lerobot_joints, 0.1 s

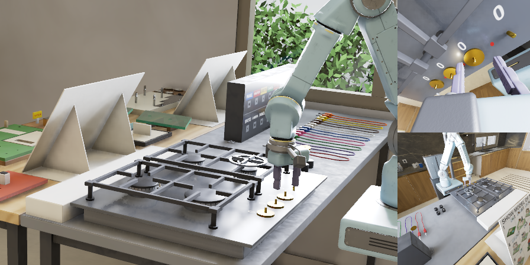R joints -55 25 -23 135 16 27 35, 347 201 86, 0 -1 -100, -50 -87 1, 50. Torso joints 517. Base. Camera -160 1706 585, 43 -87 -23, -89 -45 5
{"j1.pos": -54.5, "j2.pos": 25.0, "j3.pos": -23.2, "j4.pos": 135.1, "j5.pos": 16.3, "j6.pos": 27.2, "j7.pos": 34.8, "grip.pos": 69, "t1.pos": 516.8, "forward.pos": 0.0, "left.pos": 0.0, "turn_left.pos": 0.0}

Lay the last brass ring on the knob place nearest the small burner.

{"j1.pos": -51.8, "j2.pos": 20.3, "j3.pos": -27.7, "j4.pos": 135.5, "j5.pos": 10.8, "j6.pos": 32.1, "j7.pos": 32.8, "grip.pos": 69, "t1.pos": 516.7, "forward.pos": 0.0, "left.pos": 0.0, "turn_left.pos": 0.0}
